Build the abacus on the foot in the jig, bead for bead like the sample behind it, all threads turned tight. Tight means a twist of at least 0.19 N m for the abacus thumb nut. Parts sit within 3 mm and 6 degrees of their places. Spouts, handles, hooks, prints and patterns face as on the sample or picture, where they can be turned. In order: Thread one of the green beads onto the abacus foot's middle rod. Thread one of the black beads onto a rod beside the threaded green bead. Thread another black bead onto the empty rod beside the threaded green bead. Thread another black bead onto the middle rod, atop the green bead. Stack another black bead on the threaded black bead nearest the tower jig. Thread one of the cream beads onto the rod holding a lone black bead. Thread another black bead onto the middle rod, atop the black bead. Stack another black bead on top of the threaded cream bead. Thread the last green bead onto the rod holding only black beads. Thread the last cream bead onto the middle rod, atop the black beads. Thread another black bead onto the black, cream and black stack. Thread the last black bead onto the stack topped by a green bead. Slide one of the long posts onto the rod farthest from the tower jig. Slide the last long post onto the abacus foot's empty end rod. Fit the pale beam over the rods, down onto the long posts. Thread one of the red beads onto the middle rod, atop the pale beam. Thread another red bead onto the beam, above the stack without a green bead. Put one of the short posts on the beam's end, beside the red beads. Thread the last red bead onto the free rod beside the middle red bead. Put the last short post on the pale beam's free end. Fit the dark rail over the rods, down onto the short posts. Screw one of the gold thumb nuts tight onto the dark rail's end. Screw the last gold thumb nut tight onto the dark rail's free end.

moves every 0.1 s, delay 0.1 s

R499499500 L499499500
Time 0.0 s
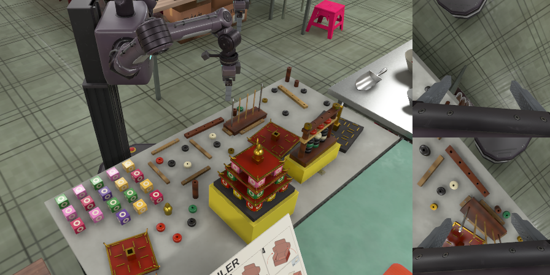C543 R520707543500600500499500600110e460626499 L538694661500600500499500600110e465620685

R499498500 L499498500
R499494500e502494502 L498494500e503495498
R499487500e502487502 L498488500e502488499
R498481500e503482501 L498482501e503483499
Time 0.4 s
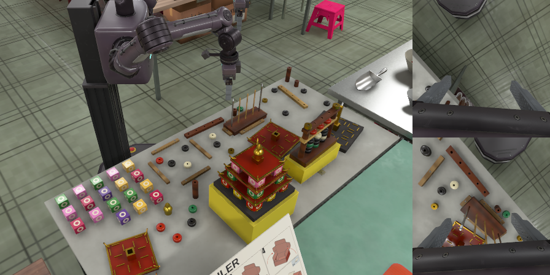C543 R520705543500600500499500600110e460625499 L538692660500600500499500600110e465619685

R498477501e502479502 L499477501e503480497
R499474501e502478503 L499473500e502478495
R499474500e502478503 L499474500e502479495
R499477500e502479502 L499477500e503480497
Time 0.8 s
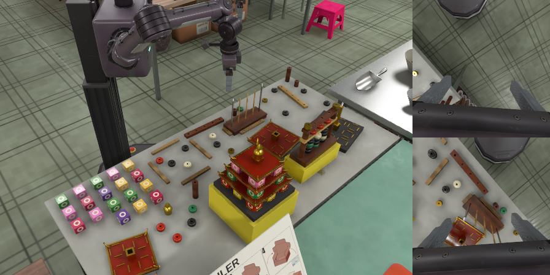C543 R520694543500600500499500600110e459616499 L538681661500600500499500600110e465610685

R499479500e502479502 L499479500e503480498
R499480500e503480502 L499480500e503480498
R499479500e502480502 L498479500e503480498
R499480500e503480502 L498480500e503481499
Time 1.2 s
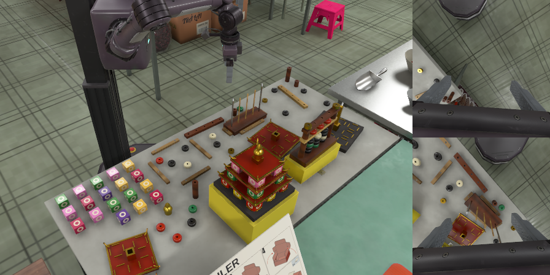C543 R520686543500600500499500600110e459607499 L538673661500600500499500600110e465601685

R498478500e502479502 L499479500e503480498
R498478500e502479502 L499478500e503480497
R499479500e503480502 L498479500e503481498
R499480500e503480502 L498479500e503481498
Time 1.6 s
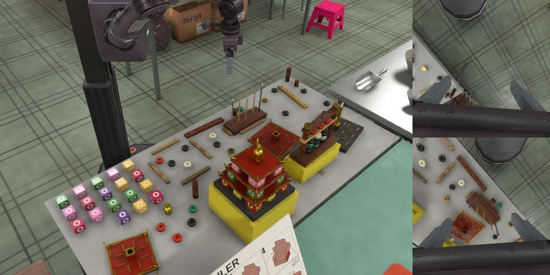C543 R520677543500600500499500600110e459597499 L538664661500600500499500600110e465592685

R499480501e503480502 L499480501e503481498
R498480501e503480502 L499480501e503480497
R498479500e503480502 L498480500e503480498
R499481500e503480501 L498481500e503481499
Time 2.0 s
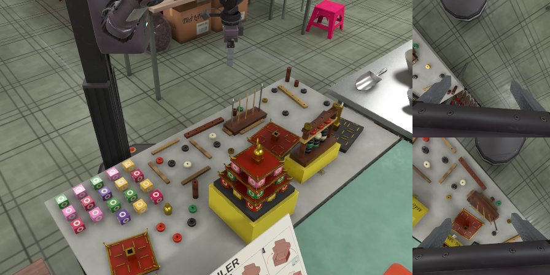C543 R520667543500600500499500600110e459588499 L538654661500600500499500600110e465583685

R499486500e504483501 L498486500e504484500
R499493500e503490501 L499493500e504492499
hold
hold
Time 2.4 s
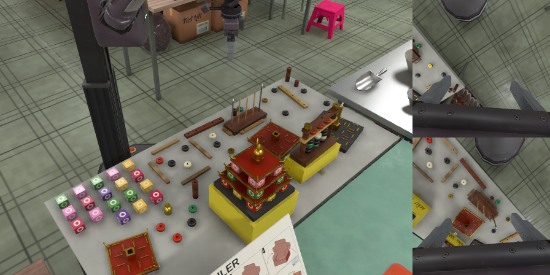C543 R520662543500600500499500600110e460581499 L538649661500600500499500600110e465576686

hold
hold
R498498500500478500460 L498499501500522500460
R498499500500456500460 L498499501500544500460
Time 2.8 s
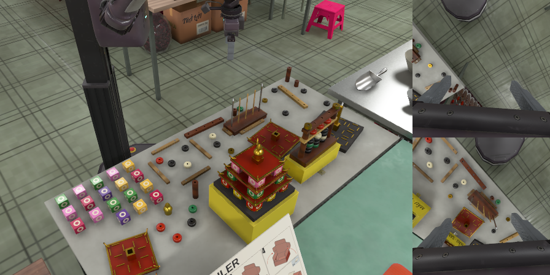C543 R520662543500600500495500600110e460581499 L538649661500600500503500600110e465576685

R499499501500449500460e498492508 L498499500500551500460e496491489
R498499501500449500500 L498499500500551500500
R498499500500448500500e501498503 L498499500500551500460e501498495
R499499500500448499460 L499499500500552499460e504503500
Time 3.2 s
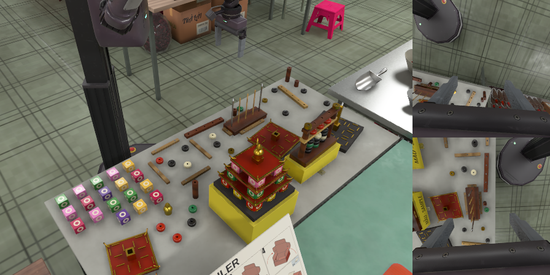C543 R520662543499600500427500568096e458579501 L538649661500600500572500570079e463572682

R500499500500449500460 L500500500500552500473e504503499
R499499500500449500470e504502501 L499499500500551500500
R499499500500448500500 L498499501500551500500e500498495
R498500500500448500500e503502500 L498499500500552500500
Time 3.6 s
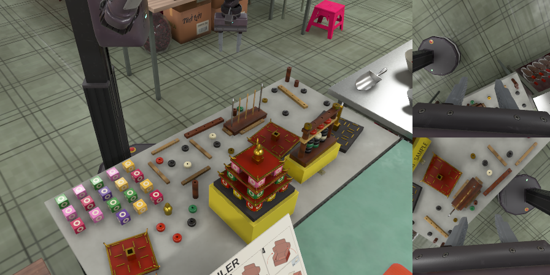C543 R520662543500600500400500496045e458578501 L538649661500600500600500499045e463572682

R498499500500448499500 L498499500500552500500
R498499500500449500500 L498499500500552500500
R499499500500449500500e504502501 L499499500500552500500
R499499501500448500500 L499499501500551500500
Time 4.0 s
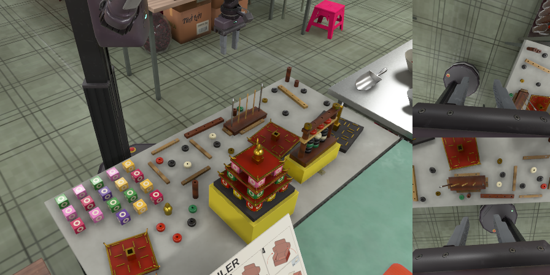C543 R520662543500600500425500434045e458578501 L538649660500600500576500435045e462571681

R499499500500448500500 L499500501500551500500
R499499500500452500500e504502500 L499499500499548499500
R498499500500470500500 L498499500499530500500
L498499500500511500500
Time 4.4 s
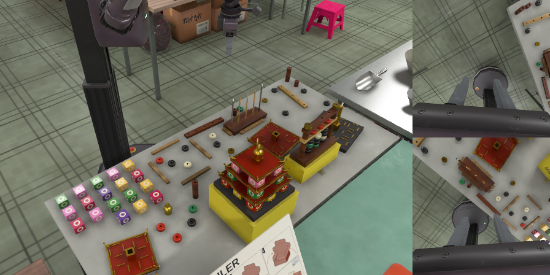C543 R520662543500600500497500400045e458579501 L538649661500600500505500400045e462571681

hold
hold
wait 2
R498499501 L498499501
R497498501 L497499501
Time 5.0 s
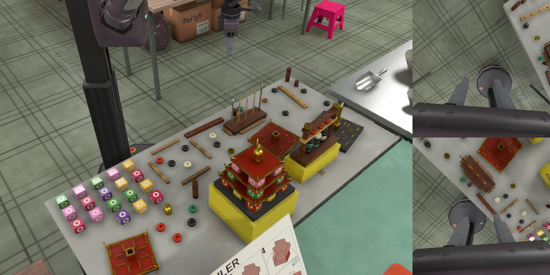C543 R520662543500600500501500400045e458579501 L538649660500600500501500400045e462571681

L497499501
hold
hold
R499500500
B501501497
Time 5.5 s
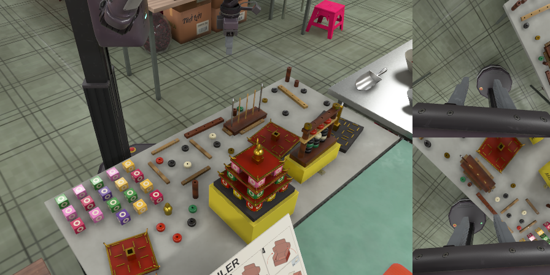C543 R520662543500600500501500400045e458579501 L537649661500600500501500400045e462571682

B506504487
B512509473
B518514459
B523517447
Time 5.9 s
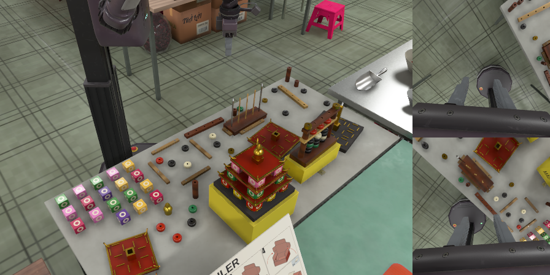C543 R519662540500600500497500400045e457579501 L541649657500600500497500400045e468571681

B528519438
B531521432
B532522429
B532522428
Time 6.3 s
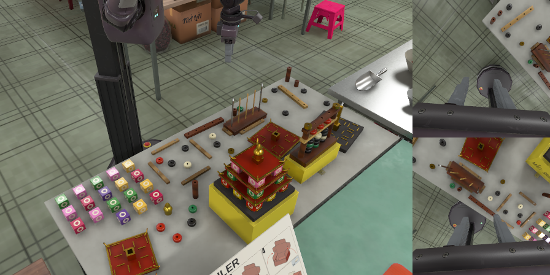C543 R519662529499600500479500402045e450579501 L563649640500600500479500402045e493571676

B530521431
B528520436
B524517444
B520514455
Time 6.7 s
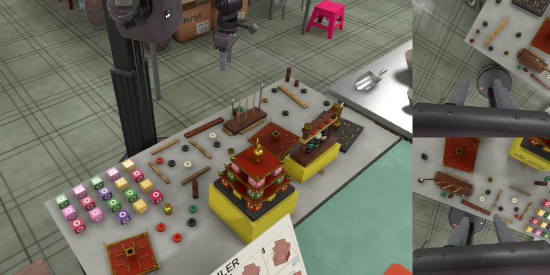C543 R516662516499600500459500409045e441579503 L581649615500600500459500409045e521571666

B514510468
B508506481
hold
hold
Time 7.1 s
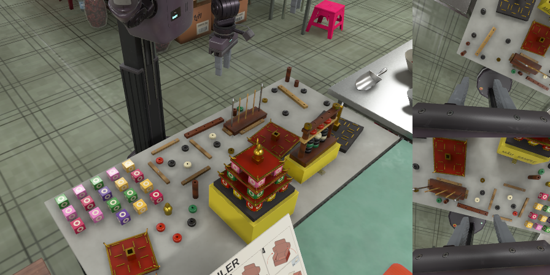C543 R513662509499600500449500414045e437579504 L589649600500600500449500414045e534571658

hold
hold
hold
R500490496500500500494
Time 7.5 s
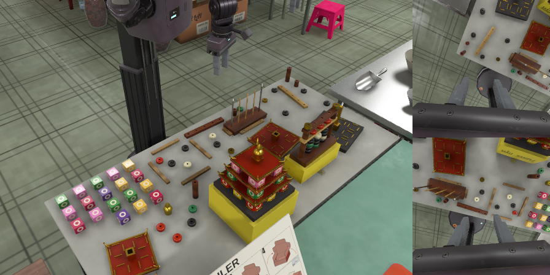C543 R512662509500600500449500414045e437579504 L587649601500600500449500414045e534571658

R497481491
R491482477499498498500
R487489462498496496500 L497498502
R486500454497494495500
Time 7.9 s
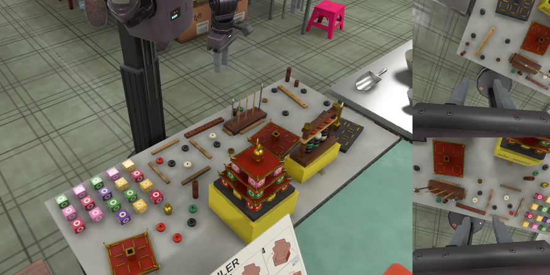C543 R511656504501600500450500413039e434578505 L588649601500600500449500414045e534571658

R487511452497494495500e483518485
R488519453497493494500e483528479
R488523455497493494500e482533478
R488526458497493494500e482536479
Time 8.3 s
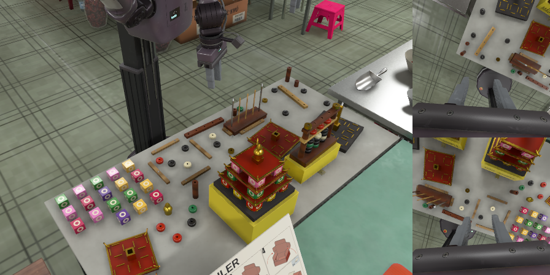C543 R506660483509600497459501409039e425586498 L588649601500600500449500414045e534571657

R488528461497493494500e483539481
R489530463497494493500e484540484
R490532464497494493500e485539488
R491535466497493493500e487537491
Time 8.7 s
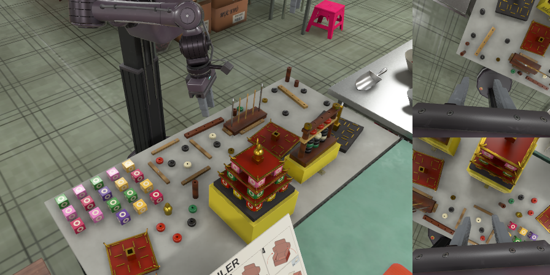C543 R501673465519598494468501405039e416603490 L588649600500600500449500414045e534571658

R491536468497493493500e489534494
R491537470498493493500e491531496
R491538472498493493500e493525498
R491540474498494493500e496517499
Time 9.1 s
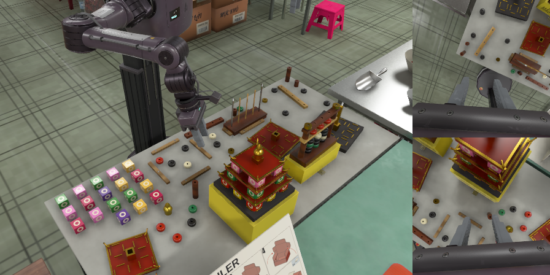C543 R497689449530595494479501402039e410619487 L588649600500600500449500414045e534571658

R492541476498494493500e500516498
R493543479499493493500e505513498
R494545482499493493500
R495545485499493493500
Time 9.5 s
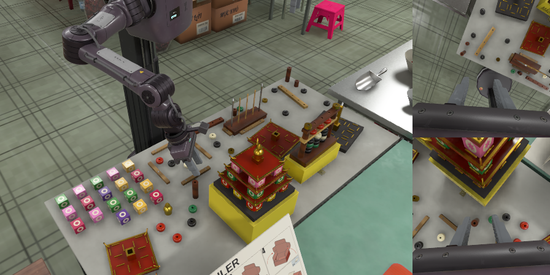C543 R493708438539592496488501401039e409626487 L588649600500600500449500414045e534571658

R495545489499493493500
R496543494500495494500
R498539499500497496500
R499530502500498498500
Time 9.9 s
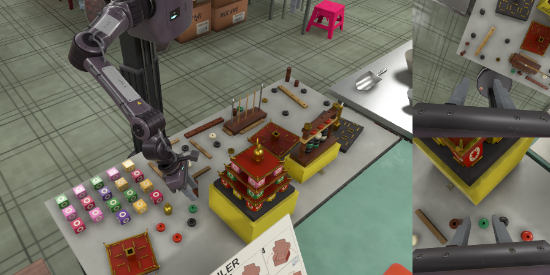C543 R491726432547588499497500400039e413631486 L588649600500600500449500414045e534571658

R500520503
R500509503
hold
hold
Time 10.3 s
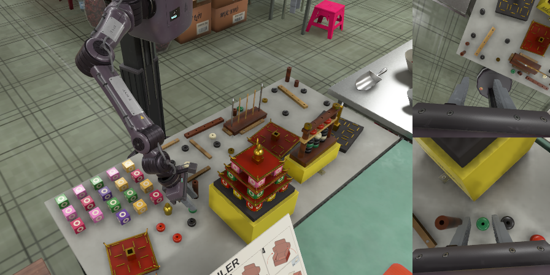C543 R490739432549587500499501400039e417635485 L588649600500600500449500414045e534571658

R500498501
hold
R500500501
R500507500
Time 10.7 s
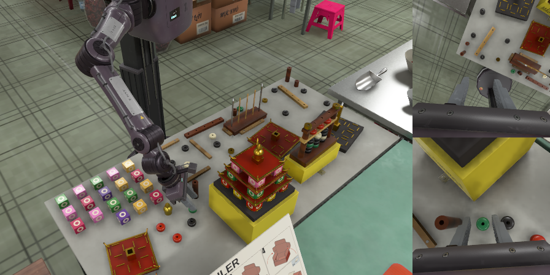C543 R490739432550587500499500400039e417635485 L588649600500600500449500414045e534571658

R500514500499500499500
R499516500
R499514500
R500507502
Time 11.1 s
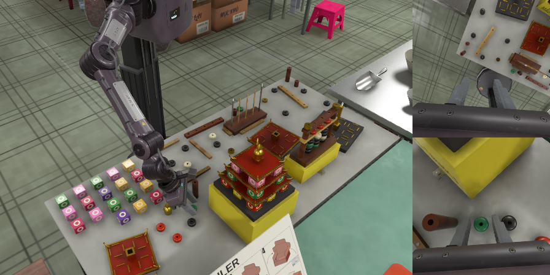C543 R490745431550586500499500400039e420637485 L588649600500600500449500414045e534571658

R499501502
hold
hold
hold
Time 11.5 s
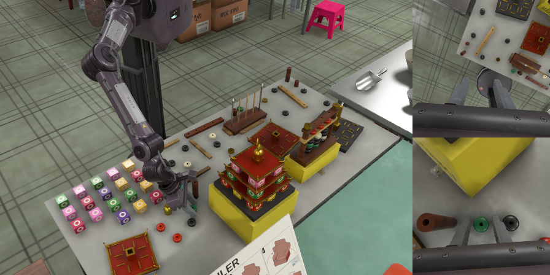C543 R490747431550586499499500400039e421639485 L588649600500600500449500414045e534571658

hold
R500498501
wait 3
R500498501500500500461
hold
hold
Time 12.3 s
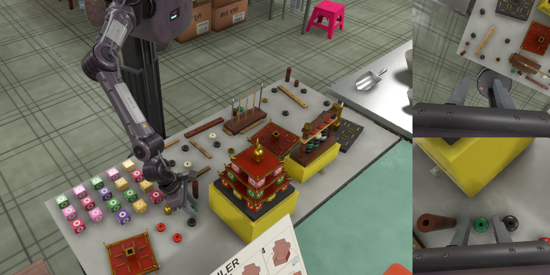C543 R490746431550586500499500400039e421639485 L588649600500600500449500414045e534571658

hold
hold
R499499502
hold
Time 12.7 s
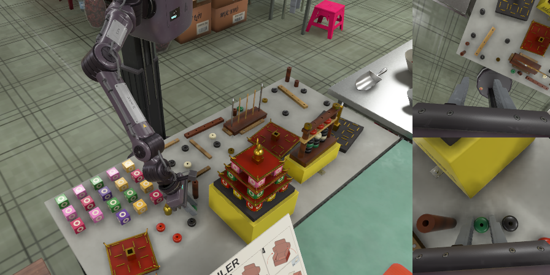C543 R490746431550586500499500400027e421639485 L588649600500600500449500414045e534571658

hold
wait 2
R500487502 L499512502499497498500
R500473502 L498525502498494496500e519517516
R500458502 L497538503497492494500e527528524
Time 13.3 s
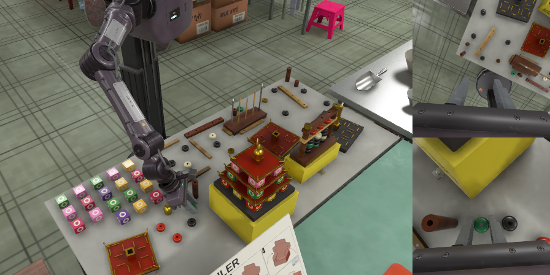C543 R490743431550586499499500400027e420638485 L588653600502600499452500412045e535572659

R501449505 L497548503496489493500e528534524
R507450514500503500500 L497552503496488492500e525535519
R514456524501506500500 L496552502496488491500e523535513
R519466534501508501500 L496552501497488491500e520532507
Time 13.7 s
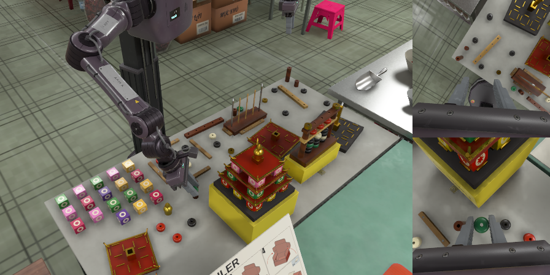C543 R493723435550586498496500400027e410630486 L586674601513599496467500406045e546586670

R522475541500510500500 L497552502498489491500e519533501
R523481544500511500500 L497552502498489491500e517532495
R524484546500511500500 L497552502498488491500e516533492
R524486547500511500500 L497551502498488491500e516537488
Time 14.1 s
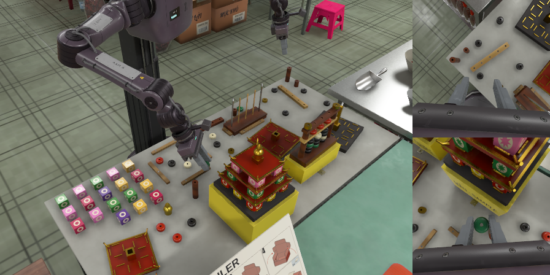C543 R502712452549587490480500402027e403629489 L585697601527596496484501401045e554600672

R523488548500511500500 L497552503499488491500e514536484
R522489548500511500500 L497552502500489491500
R522490548500511500500 L497551501500489491500e510536472
R522491548500511500500 L496547502500489491500e507539476
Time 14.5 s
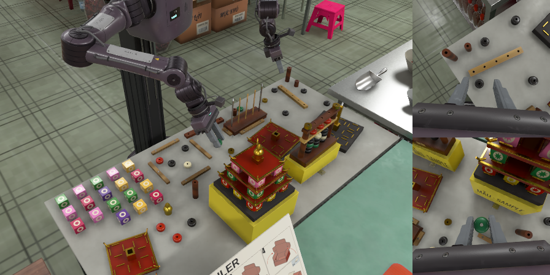C543 R513707473546587482464499407027e406628488 L584720601540592502502501400045e560615664

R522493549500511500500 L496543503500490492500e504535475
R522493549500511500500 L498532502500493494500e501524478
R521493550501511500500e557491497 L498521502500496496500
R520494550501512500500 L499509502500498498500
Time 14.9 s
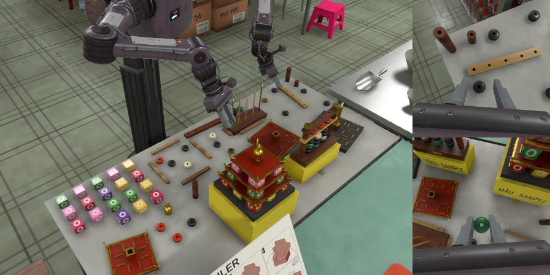C543 R523705494543587474449499414027e423624484 L583737602549587508516500401045e562629654

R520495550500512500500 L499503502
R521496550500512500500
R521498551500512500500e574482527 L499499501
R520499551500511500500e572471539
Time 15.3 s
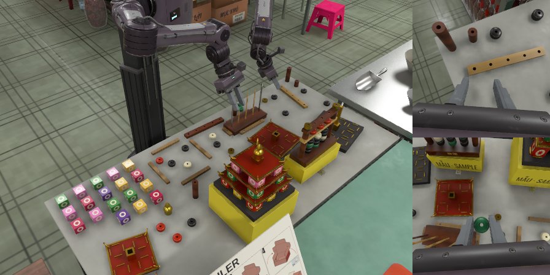C543 R532703515537587468435500424027e452620488 L583739602549587508517500401045e562631652

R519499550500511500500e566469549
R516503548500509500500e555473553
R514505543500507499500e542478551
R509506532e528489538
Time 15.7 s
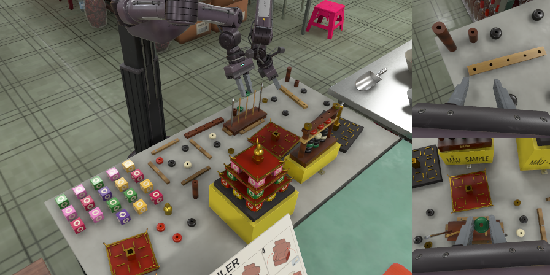C543 R540704536532587462425499434027e480608508 L583739602549587508517500401045e562631652

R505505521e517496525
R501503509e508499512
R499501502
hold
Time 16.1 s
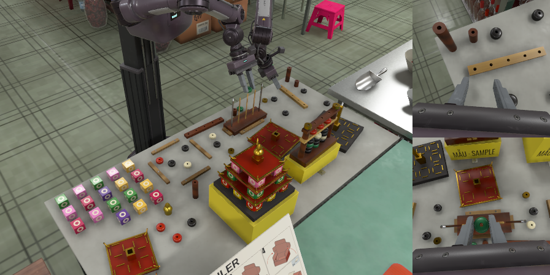C543 R543706544532586461423500436027e489604520 L583739602549587508517500401045e562631652

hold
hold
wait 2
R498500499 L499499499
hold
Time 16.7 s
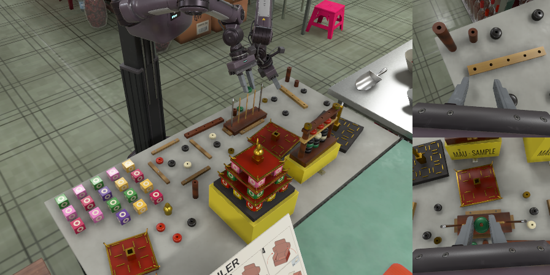C543 R543706544532587462423500436027e489604520 L583739602549587508517500401045e562631652

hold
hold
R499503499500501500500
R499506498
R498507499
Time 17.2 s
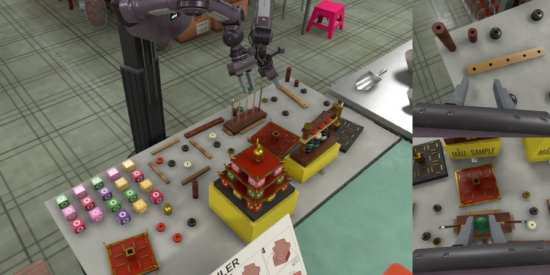C543 R543707543532587461423500436027e489604520 L583739602549587508517500401045e562631652

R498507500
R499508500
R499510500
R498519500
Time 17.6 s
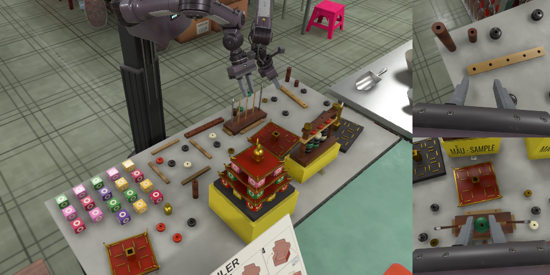C543 R543711543532587461423500436027e490607520 L583739602549587508517500401045e562631652

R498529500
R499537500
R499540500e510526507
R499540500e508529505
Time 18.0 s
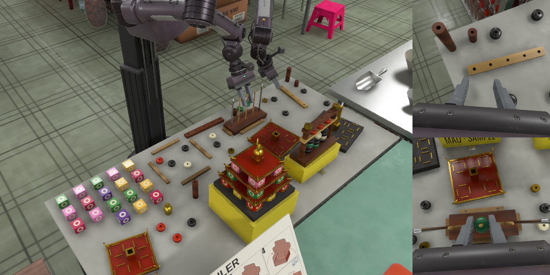C543 R543725543531587461423500437027e493615521 L583739602549587508517500401045e562631652

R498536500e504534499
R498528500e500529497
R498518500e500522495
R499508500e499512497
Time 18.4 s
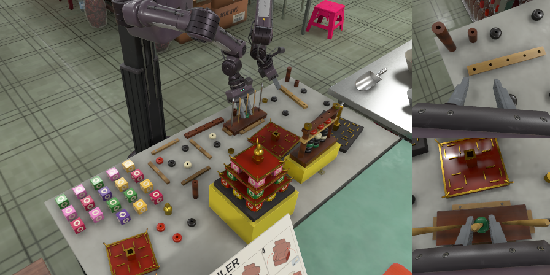C543 R543740543532587461423500437027e495628522 L583739602549587508517500401045e562631652

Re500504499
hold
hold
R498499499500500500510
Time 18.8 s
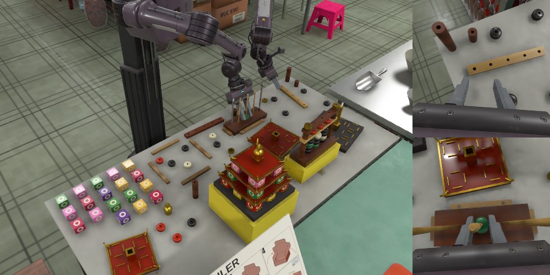C543 R543741544532587461423500436027e495631521 L583739602549587508517500401045e562631652

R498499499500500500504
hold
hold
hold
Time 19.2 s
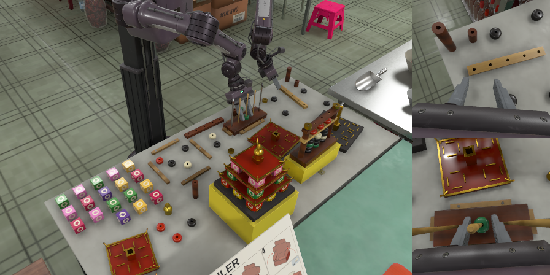C543 R542741543532587461423500436037e495630521 L583739602549587508517500401045e562631652

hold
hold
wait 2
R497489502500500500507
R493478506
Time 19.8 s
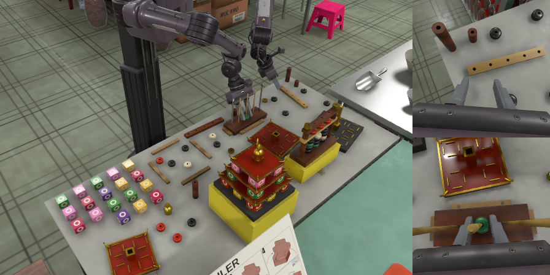C543 R542740543532587461423500436031e495630521 L583739602549587508517500401045e562631652

R482473512500503500500
R469474515500506500500e501488503 L498499499
R457481507500511500500e503482508 L497499493500503500500
R449491494500516500500e503475511 L497498486500508500500
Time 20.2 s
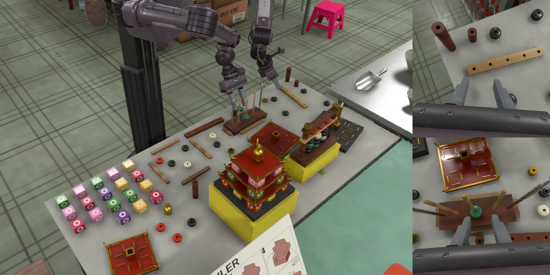C543 R535730548530587460420500440038e495625521 L583739602549587508517500401045e562631652

R448499480500519500500e501477509 L496498478500513500500
R450503472500520500500e495487495 L494499472500515500500
R453506466500520500500e489499481 L493499471500515500500
R456508463500519501500e485504474 L494499474500514500500e499503494
